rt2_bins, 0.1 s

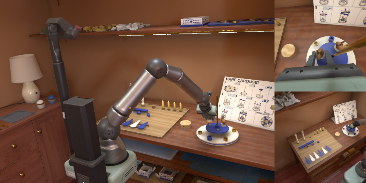R 593 -338 891, 61 1 -79, 2 -100 0, 31. Camera -850 -786 1594, 79 53 -32, 52 -85 -10

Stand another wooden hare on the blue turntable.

0 128 128 126 128 128 128 207
